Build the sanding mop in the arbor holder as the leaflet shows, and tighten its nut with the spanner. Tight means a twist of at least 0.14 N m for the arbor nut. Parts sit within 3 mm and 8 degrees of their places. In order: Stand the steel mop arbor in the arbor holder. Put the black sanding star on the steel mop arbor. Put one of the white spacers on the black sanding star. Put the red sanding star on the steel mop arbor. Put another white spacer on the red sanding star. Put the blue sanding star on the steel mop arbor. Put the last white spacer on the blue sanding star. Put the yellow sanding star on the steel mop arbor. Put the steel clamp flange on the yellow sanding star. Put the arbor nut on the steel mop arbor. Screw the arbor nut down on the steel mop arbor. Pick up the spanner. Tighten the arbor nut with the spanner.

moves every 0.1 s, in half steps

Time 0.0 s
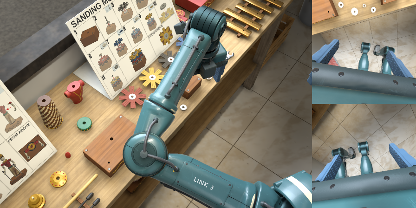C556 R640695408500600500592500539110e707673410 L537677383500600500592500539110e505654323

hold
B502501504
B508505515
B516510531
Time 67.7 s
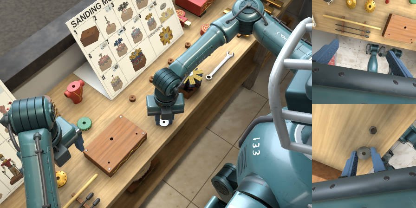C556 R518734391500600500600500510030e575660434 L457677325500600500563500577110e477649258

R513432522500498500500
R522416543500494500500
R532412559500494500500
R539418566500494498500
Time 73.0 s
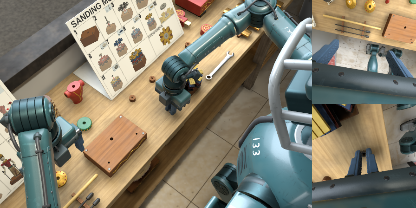C556 R524736403499600500570500429012e585659440 L457677325500600500563500577110e477649258

R500478500
R498454500
R500424500500500498490
R501402504500498498500e512444498
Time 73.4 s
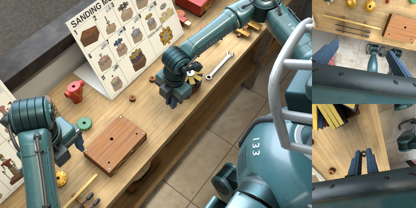C556 R524724403500600500570500429012e586655440 L457677325500600500563500577110e477649258

R508400515500488500500e526448504
R516414528500472500500
R528446544500444498500
R535474555500420498500
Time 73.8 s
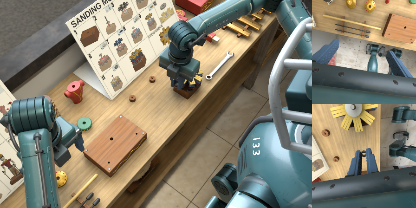C556 R528708410500600500588500453012e593647442 L457677325500600500563500577110e477649258

R540492564500408500500
R541498566500408500500
R533500555500414498500
R525502540500424498500e535506509
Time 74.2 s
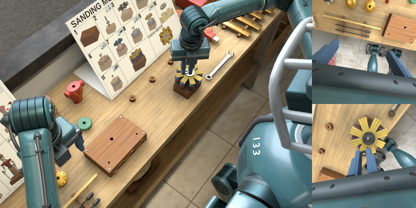C556 R536708422500600500599500517012e606650447 L457677325500600500563500577110e477649258

R518510531500446500500e527504506
R515514524500468500500
R510512516502484500500
R505506507502494500500
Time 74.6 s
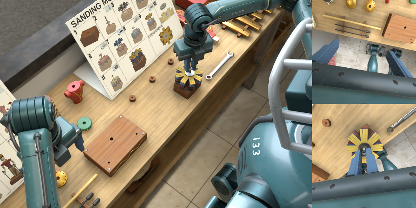C556 R539710426499600500593500538012e610652448 L457677325500600500563500577110e477649258

R502502502
hold
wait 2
R500502500
R500504500
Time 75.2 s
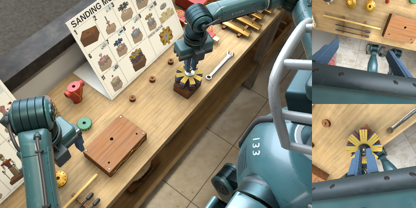C556 R539710427500600500593500538012e611652448 L457677325500600500563500577110e477649258

R500508500
R500510500
R500510500
R500508500
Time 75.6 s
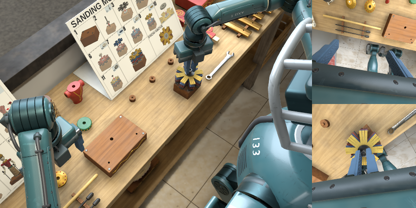C556 R539712427500600500593500538012e610653448 L457677325500600500563500577110e477649258

R500506500
R500504500
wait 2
R500502500500544500504
R500502500500590500500
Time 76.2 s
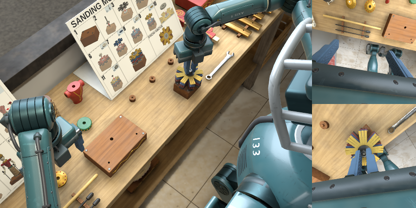C556 R539713427500600500596500526012e610653448 L457677325500600500563500577110e477649258

R500502500500608500500e498490498
R500502500500610500500
R500502500500610500500
R500502500500608500500
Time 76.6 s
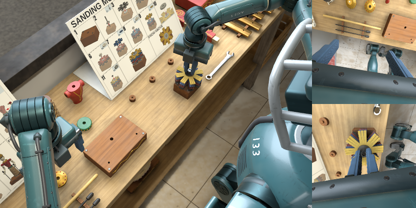C556 R539713427500600500585500448012e610652447 L457677325500600500563500577110e477649258

R500502500500608500500
R500502500500608500500e498488498
R500502500500608500500
R500502500500608500500
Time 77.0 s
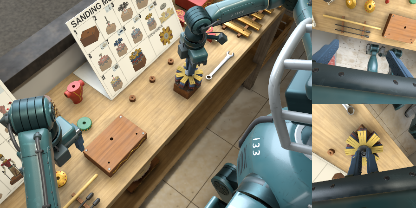C556 R539713427500600500522500402012e610650447 L457677325500600500563500577110e477649258

R500502500500610500500
R500502500500608500500
R500502500500608500500e498490498
R500502500500608498500
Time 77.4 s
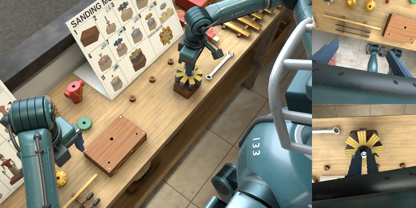C556 R539713427499600500444499417012e610649447 L457677325500600500563500577110e477649258

R500502500500608498500
R502502500500610500500
R502502500500608500500e502490498
R502502500500610500500
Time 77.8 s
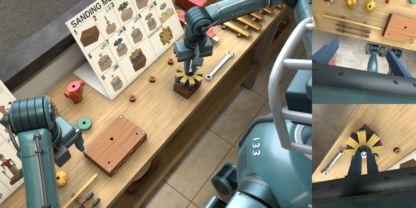C556 R539713427499600500402499483012e610647447 L457677325500600500563500577110e477649258

R500502500500610498500
R500502500500602498500
R500502500500564498500e498492498
R502500500500524500500
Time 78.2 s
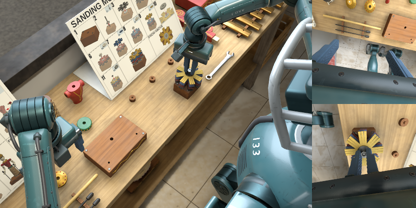C556 R539713427500600500411500546012e610645446 L457677325500600500563500577110e477649258

hold
hold
R500500500500500500515
R500500500500492500509
